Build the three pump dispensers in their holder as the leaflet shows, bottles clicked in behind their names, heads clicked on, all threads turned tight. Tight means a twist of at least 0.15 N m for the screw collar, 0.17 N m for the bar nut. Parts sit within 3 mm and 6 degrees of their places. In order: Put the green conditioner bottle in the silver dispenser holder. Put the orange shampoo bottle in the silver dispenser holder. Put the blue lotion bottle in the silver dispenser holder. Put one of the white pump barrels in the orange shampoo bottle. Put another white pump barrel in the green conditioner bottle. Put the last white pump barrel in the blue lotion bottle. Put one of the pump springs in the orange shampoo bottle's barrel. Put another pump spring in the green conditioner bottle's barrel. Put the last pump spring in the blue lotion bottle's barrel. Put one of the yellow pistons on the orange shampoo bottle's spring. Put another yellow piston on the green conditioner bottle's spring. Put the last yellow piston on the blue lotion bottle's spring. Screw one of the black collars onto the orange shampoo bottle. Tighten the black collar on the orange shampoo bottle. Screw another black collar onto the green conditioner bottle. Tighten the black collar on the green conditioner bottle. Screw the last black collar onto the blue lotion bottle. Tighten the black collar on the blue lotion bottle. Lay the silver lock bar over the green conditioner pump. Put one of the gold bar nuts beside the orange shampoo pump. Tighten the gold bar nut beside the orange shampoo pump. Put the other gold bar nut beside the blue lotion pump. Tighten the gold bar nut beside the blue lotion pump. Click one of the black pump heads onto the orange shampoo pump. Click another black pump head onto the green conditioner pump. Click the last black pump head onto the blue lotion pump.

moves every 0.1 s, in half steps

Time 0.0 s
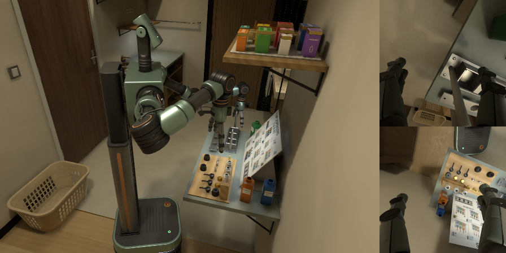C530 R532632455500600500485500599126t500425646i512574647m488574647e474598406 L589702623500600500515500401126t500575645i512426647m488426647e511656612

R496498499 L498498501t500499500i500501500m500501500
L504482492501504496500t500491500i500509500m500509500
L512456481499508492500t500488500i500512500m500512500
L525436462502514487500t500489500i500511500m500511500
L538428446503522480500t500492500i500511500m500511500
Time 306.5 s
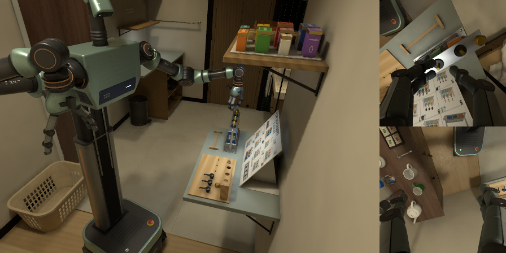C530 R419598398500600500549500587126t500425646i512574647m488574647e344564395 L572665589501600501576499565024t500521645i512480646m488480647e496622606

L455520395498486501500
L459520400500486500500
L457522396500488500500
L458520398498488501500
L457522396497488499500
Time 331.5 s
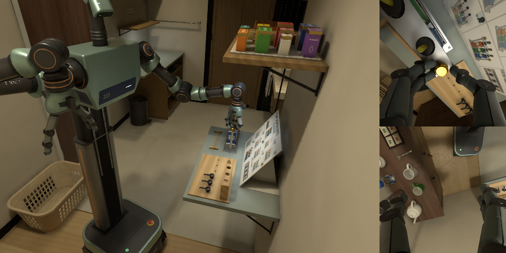C530 R419598398500600500549500587126t500425646i512574647m488574647e344564395 L568679557500600500568500427025t500521645i512480646m488480647e494636583

hold
hold
hold
Lt500496500i500505500m500505500
hold
Lm500505500
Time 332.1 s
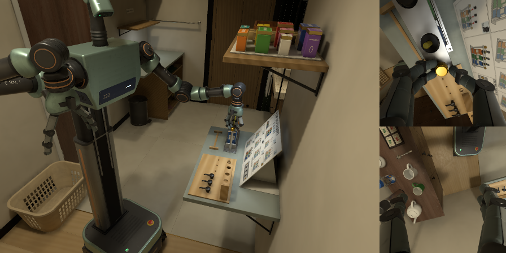C530 R419598398500600500549500587126t500425646i512574647m488574647e344564395 L568679557500600500576500435021t500520645i512482647m488482647e494636582

Lt500496501i500501500m500501500
Lt500498499i500502499m500503499
Lt500493497i500507498m500507498
Lt500488494i500511496m500511496
Lt500487494i500512495m500512495
L498500501500524500500t500487495i500512496
L498502501500566500500
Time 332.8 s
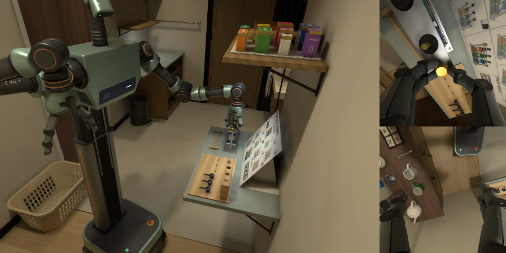C530 R419598398500600500549500587126t500425646i512574647m488574647e344564395 L568679557500600500568500426015t500516644i512485646m488485646e494636582

L497502499500598500500m500511496
L497502499500612500500t500487495
L496502501500612500500
L496502501498612501500
L496502501498612501500
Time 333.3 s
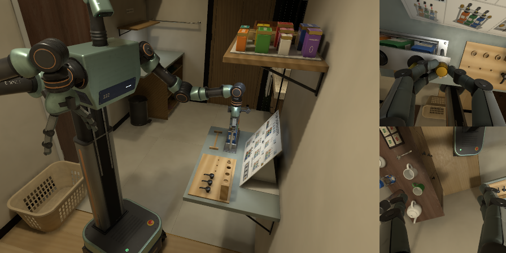C530 R419598398500600500549500587126t500425646i512574647m488574647e344564395 L567679556500600500476500403015t500516644i512485646m488485646e494636582

L496502501500614500500
L496502501500614500500
L497502503500614500500
L497502503500612500500
L497502503500614500500
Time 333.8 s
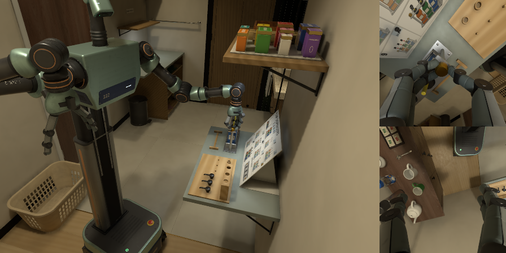C530 R419598398500600500549500587126t500425646i512574647m488574647e344564395 L567679557501600500405501469015t500516644i512485646m488485646e493637583

L497502503500612500500
L497502503501612502500
L499502504501614502500
L499502504500612500500
L499502504500610500500
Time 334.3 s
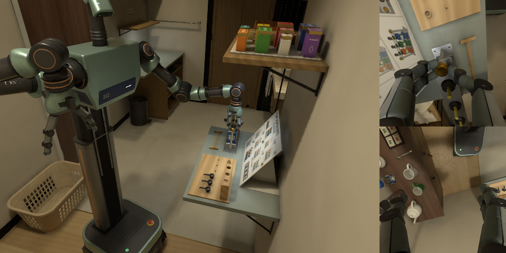C530 R419598398500600500549500587126t500425646i512574647m488574647e344564395 L567679557501600500423500564015t500516645i512485646m488485646e493637583

L499502504500612500500
L501502504501614502500
L501502502500612500500
L501502502500614500500
L501502502500612500500
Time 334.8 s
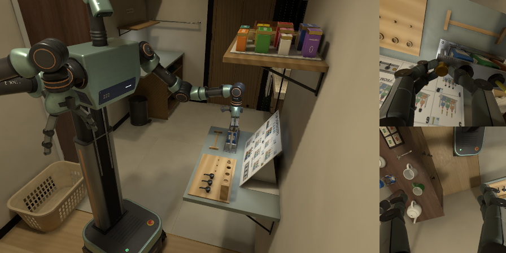C530 R419598398500600500549500587126t500425646i512574647m488574647e344564395 L567679557501600500503500600015t500517645i512485646m488485646e494636583

L501502502500612500500
L501502502500612500500
L501502502500612500500
L500502500500612500500
L500502500500610500500
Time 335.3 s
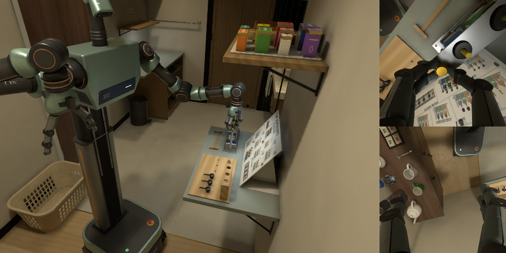C530 R419598398500600500549500587126t500425646i512574647m488574647e344564395 L568679557500600500586500551015t500517645i512485646m488485646e494636583

L500502500500614500500
L500502500500588500500
L500502500500544500500
L500502500500514500500
hold
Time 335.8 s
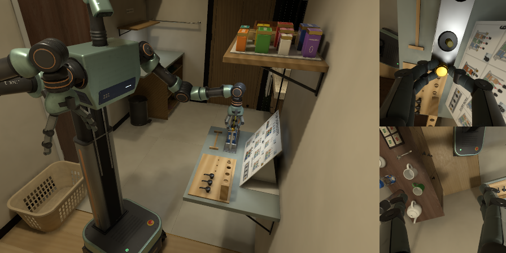C530 R419598398500600500549500587126t500425646i512574647m488574647e344564395 L568679557500600500600500492015t500516645i512485646m488485646e494636582

hold
Lt500493497i500506498m500505498
Lt500501500i500501500m500501500
Lt500502500i500499500m500499500
Lt500503500i500497500m500498500
Lt500503500m500497500
Lt500502500i500498500
Lt500501500i500498500
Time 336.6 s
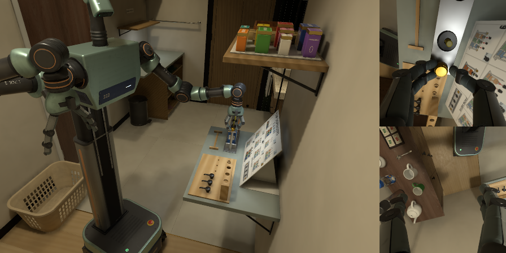C530 R419598398500600500549500587126t500425646i512574647m488574647e344564395 L568680557500600500600500492022t500520645i512482646m488482646e494636582

Lt500499500m500498500
L497500503500476500500t500499500
L497498503500436500500
L497498503500406500500
L499496504500396500500
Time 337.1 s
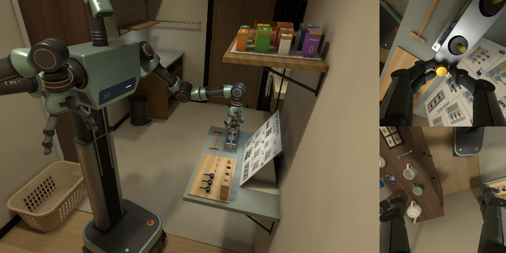C530 R419598398500600500549500587126t500425646i512574647m488574647e344564395 L568680557500600500592500540022t500520645i512481646m488480646e494636583

L498496505500392500500t500501500i500498500
L497496503500392500500
L497498503500392500500t500502501
L497498503500394500500m500499501
L496498501500394500500
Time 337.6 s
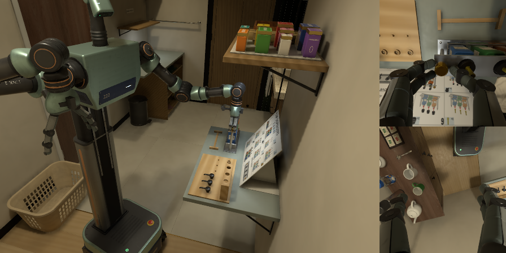C530 R419598398500600500549500587126t500425646i512574647m488574647e344564395 L568679557500600500519500598026t500522645i512479646m488480647e494636583

L496498501500394500500
L496498501500394500500
L496498501500394500500
L496498499500392500500
L496498499500394500500
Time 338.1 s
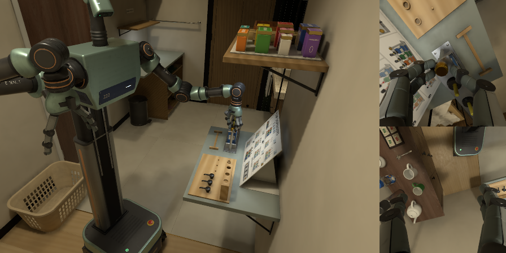C530 R419598398500600500549500587126t500425646i512574647m488574647e344564395 L567679557500600500431500572026t500522646i512479646m488479647e494636583

L497498499500392500500
L497498499500390500500
L497498499499394498500
L498498501499392498500
L498498501500394500500
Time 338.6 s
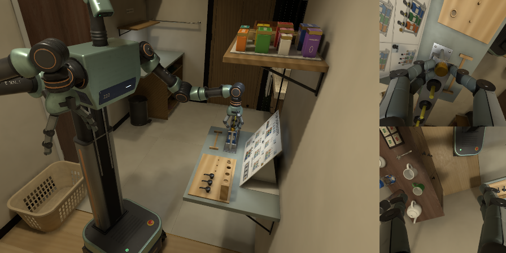C530 R419598398500600500549500587126t500425646i512574647m488574647e344564395 L567679557500600500400500493026t500522646i512479646m488479647e493637584

L500498500500392500500
L499498498500392500500
L500498500500394500500
L500498500500394500500
L502498499500392500500
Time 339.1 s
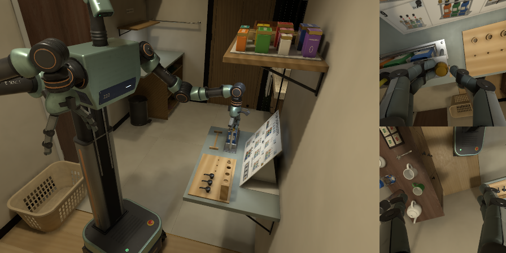C530 R419598398500600500549500587126t500425646i512574647m488574647e344564395 L567679556500600500449500414026t500522646i512479646m488479647e494637583

L501500502500392500500
L501500502500392500500
L501498502500418500500
L501498502500458500500i500500501
hold
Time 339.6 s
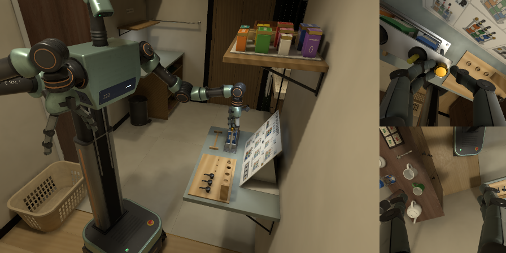C530 R419598398500600500549500587126t500425646i512574647m488574647e344564395 L568679556500600500523500403026t500522646i512479647m488479647e494636582

hold
L498498501499500498500
hold
hold
Lt500495500i500506500m500506500
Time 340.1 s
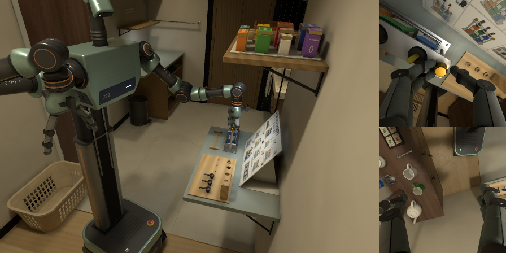C530 R419598398500600500549500587126t500425646i512574647m488574647e344564395 L568679556500600500524500403025t500522646i512479647m488479647e494636582

hold
Lt500495500i500506500m500503500
Lt500495500i500501499m500500499
L498498501t500494498i500505498m500507498
Lt500484492i500514494m500516494
Lt500479489i500520492m500521492
hold
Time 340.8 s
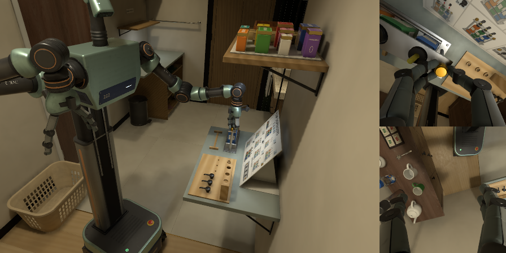C530 R419598398500600500549500587126t500425646i512574647m488574647e344564395 L568679556500600500524500403014t500515645i512485646m488484647e494636582

L498498501500524500500i500518493
L498500501500566500500
L496502499500596500500
L496502499500608500500
L496500501500610500500
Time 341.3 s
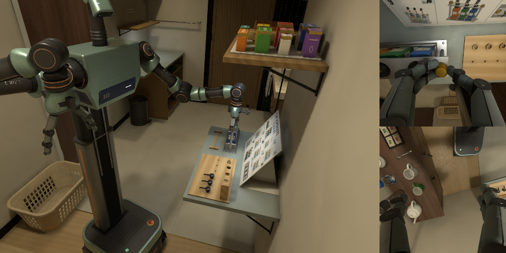C530 R419598398500600500549500587126t500425646i512574647m488574647e344564395 L567680556500600500457500410014t500515645i512485646m488484647e494637582

L496500501500610500500t500477488i500519492m500521491
L496500501500610500500t500474486i500522490m500523490
L497500503500610500500t500477488i500519492m500521491
L497500503498610501500t500474486i500522490m500523490
L497500503498608501500t500472484i500524489m500525489
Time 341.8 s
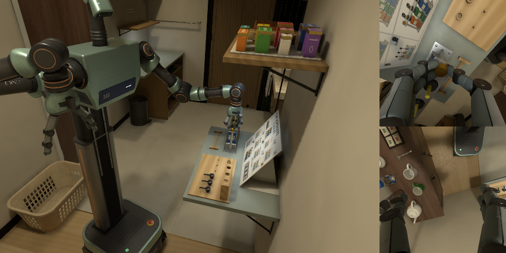C530 R419598398500600500549500587126t500425646i512574647m488574647e344564395 L567680556500600500401500486013t500515645i512485646m488484647e493637583

L499500503500606500500
L499500503500610500500
L499500503500608500500
L499500503500608500500
L499500503500608500500
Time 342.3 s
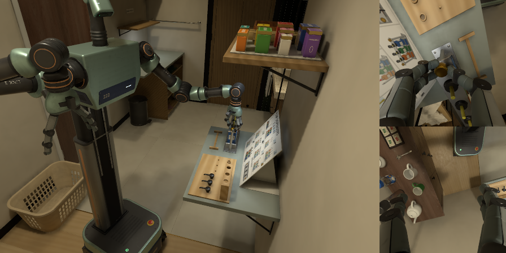C530 R419598398500600500549500587126t500425646i512574647m488574647e344564395 L567680557501600500433501574013t500515645i512486646m488484647e493637584

L501500502501610502500
L501500502501610502500
L501500502500610500500
L501500502500610500500
L501500502500612500500
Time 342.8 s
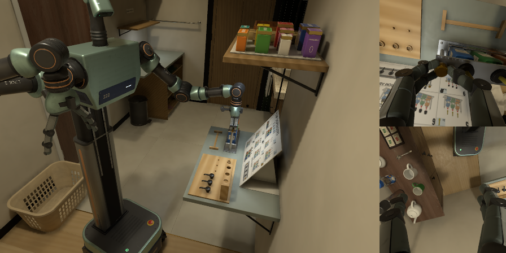C530 R419598398500600500549500587126t500425646i512574647m488574647e344564395 L567680557500600500514500599013t500515645i512486646m488485646e493636584

L500500500500588500500
L500500500500546500500
hold
Lt500471483m500520490
hold
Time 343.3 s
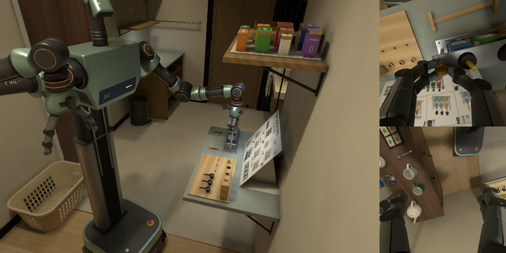C530 R419598398500600500549500587126t500425646i512574647m488574647e344564395 L568680557500600500552500586013t500515645i512485646m488487646e494636583

L494500502500508500500
L496500501500524500500
L496500501502528499500
L495500504502516499500
Li500526488m500519491
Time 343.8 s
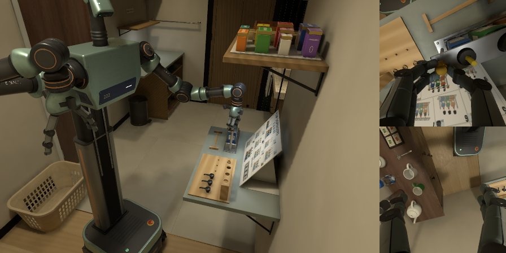C530 R419598398500600500549500587126t500425646i512574647m488574647e344564395 L568680557500600500563500577012t500515645i512484647m488488646e494636583

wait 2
Lt500485493i500514495m500510496
Lt500501500i500501500m500501500
Lt500501500i500499500m500498500
Lt500502500i500497500m500497500
Lt500502499i500496500m500497499
Lt500502499i500496500
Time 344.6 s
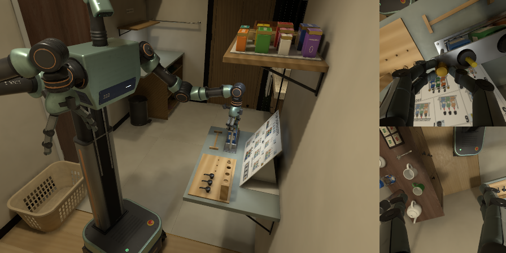C530 R419598398500600500549500587126t500425646i512574647m488574647e344564395 L568680557500600500564500577020t500519645i512482646m488483646e494636583

Li500496500m500498499
Li500496501
L498498501500488500500i500496501
L496498501500466500500i500496501
L496498501500448500500i500496501m500501500
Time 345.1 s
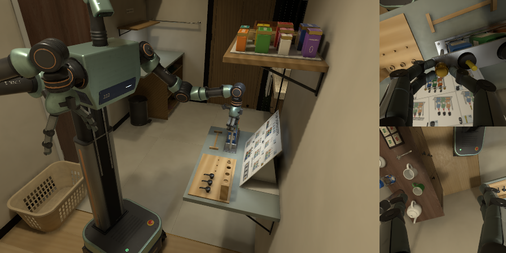C530 R419598398500600500549500587126t500425646i512574647m488574647e344564395 L567680557500600500551500586024t500520644i512478646m488481646e494636583

L499496503500442500500
L498496501499442498500i500499500
L498496501499442498500i500502500
L496498501500454500500
hold
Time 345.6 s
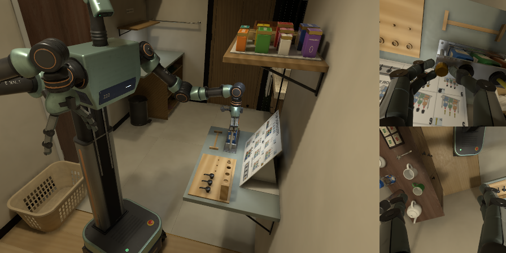C530 R419598398500600500549500587126t500425646i512574647m488574647e344564395 L567679557500600500507500600024t500520644i512478647m488482646e493636583

L498498501500494500500
hold
hold
Lt500498501i500506500m500503501
L499498503
Lt500497501i500506500m500503501
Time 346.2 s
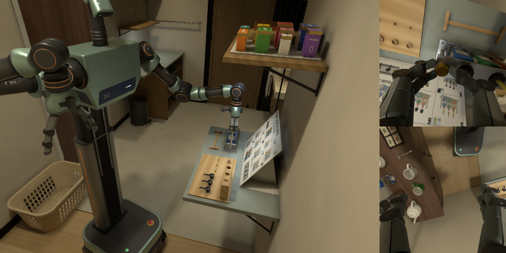C530 R419598398500600500549500587126t500425646i512574647m488574647e344564395 L567679557500600500506500600021t500520645i512481647m488483646e494636583

Lt500496501i500506500m500499500
Lt500501500i500506499
Lt500495498i500505498m500506498
Lt500484492i500513494m500516494
L499498503t500477489i500517492m500519493
L499498503500514500500
